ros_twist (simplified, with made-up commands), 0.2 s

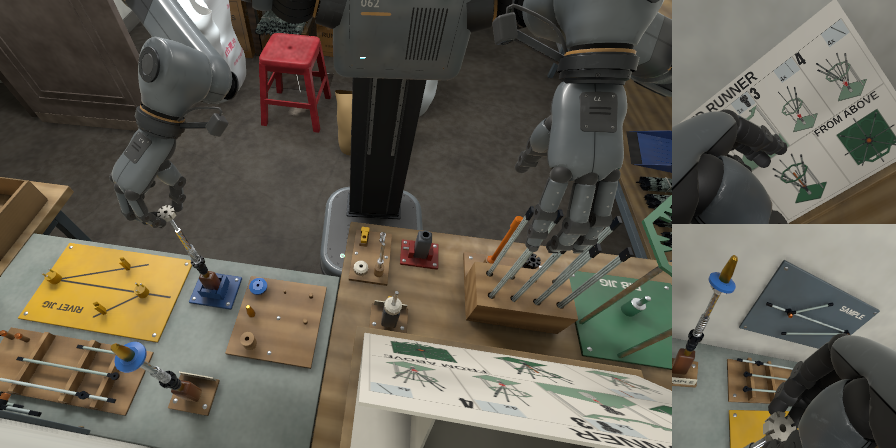R 548 -381 303, 3 0 -100, 78 -62 3, 19, tips 16 27 124, 25 63 125, 6 63 124, -14 42 56. L 590 142 429, 0 0 -100, -100 0 0, 96, tips 17 13 122, 29 -106 123, 6 -107 125, -18 -107 121. Base. Camera 887 -69 778, -58 -6 -82, -8 100 -1

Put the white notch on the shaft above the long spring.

right_twist: {linear: {x: 0.001, y: -0.001, z: -0.027}, angular: {x: 0.00, y: 0.00, z: 0.00}}
right_gripper: {position: 0.004}
right_thumb: {thumb_x: 0.000, thumb_y: 0.000, thumb_z: 0.000}
right_index: {index_x: 0.000, index_y: 0.000, index_z: 0.000}
right_middle: {middle_x: 0.000, middle_y: 0.000, middle_z: 0.000}
right_ring: {ring_x: 0.000, ring_y: 0.000, ring_z: 0.000}
left_twist: {linear: {x: 0.000, y: 0.000, z: 0.000}, angular: {x: 0.00, y: 0.00, z: 0.00}}
left_gripper: {position: 0.096}
left_thumb: {thumb_x: 0.000, thumb_y: 0.000, thumb_z: 0.000}
left_index: {index_x: 0.000, index_y: 0.000, index_z: 0.000}
left_middle: {middle_x: 0.000, middle_y: 0.000, middle_z: 0.000}
left_ring: {ring_x: 0.000, ring_y: 0.000, ring_z: 0.000}
cmd_vel: {linear: {x: 0.000, y: 0.000}, angular: {z: 0.00}}
